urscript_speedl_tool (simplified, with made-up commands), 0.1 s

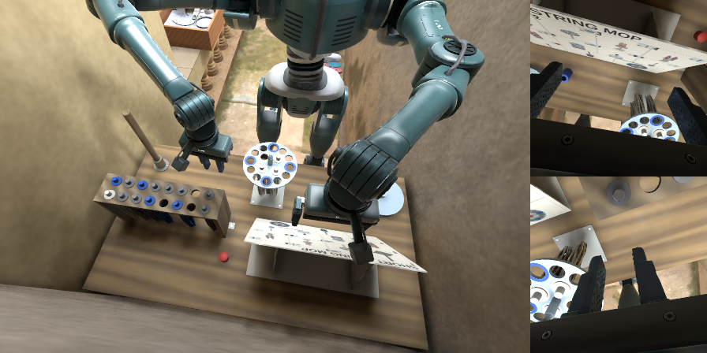R -128 560 342, 1 100 1, -97 1 25, 29. L 128 468 153, 1 100 0, -99 1 14, 110. Base. Camera 841, 1 87 49, 100 -2 0

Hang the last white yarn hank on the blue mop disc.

right: speedl(in_tool([0.105, 0.208, 0.016, 0.02, -0.01, 0.27]), a=5)
right: rq_move(187)
left: speedl(in_tool([0.000, 0.000, 0.000, 0.00, 0.00, 0.00]), a=5)
left: rq_move(0)
set_base([0.000, 0.000, 0.00])
